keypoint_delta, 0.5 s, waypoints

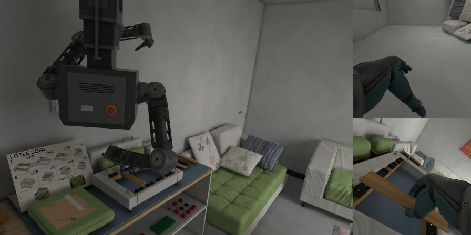R -234 709 1263, 8 99 10, 62 -13 77, 32, tips 15 23 125, 24 70 125, 7 71 125, -10 43 56. L -231 -47 1621, -55 54 64, -60 27 -75, 96, tips 15 12 123, 21 -106 124, 4 -106 125, -13 -107 122. Base. Camera 864, 2 25 97, 100 -9 0

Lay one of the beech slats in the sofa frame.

R492511499509497514491501491t502524493i498488497m499488496r500499501 L500500500 B500500500
